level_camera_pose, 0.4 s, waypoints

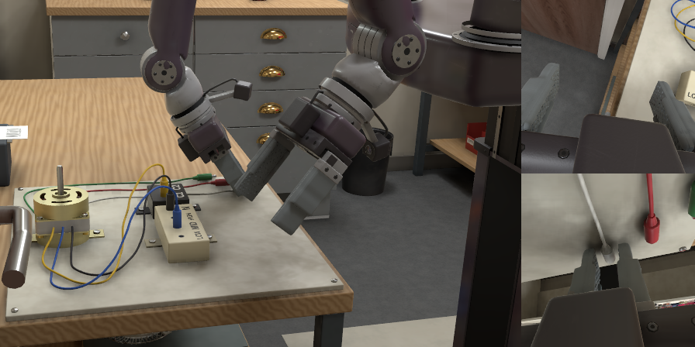R -16 439 1189, 55 83 7, -14 1 99, 22. L 20 325 819, -59 77 -26, -41 0 91, 94. Base. Camera 459, 1 33 94, 100 -4 0
R496610547555583507486501599022 L505581455441577474459500591094 B500500500

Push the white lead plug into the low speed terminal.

hold
